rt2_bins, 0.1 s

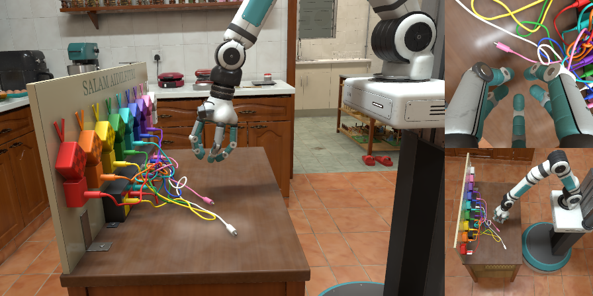R 559 63 917, 24 4 -97, 23 -97 2, 33, tips 0 -24 147, 24 -7 147, 15 20 147, -14 20 147, -23 -8 147. Base. Camera 515 908 1184, 1 -96 -28, -100 0 -4

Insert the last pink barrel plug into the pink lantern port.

0 126 135 124 133 141 98 202 128 128 128 128 128 128 128 128 128 128 128 128 128 128 128 128 128 128
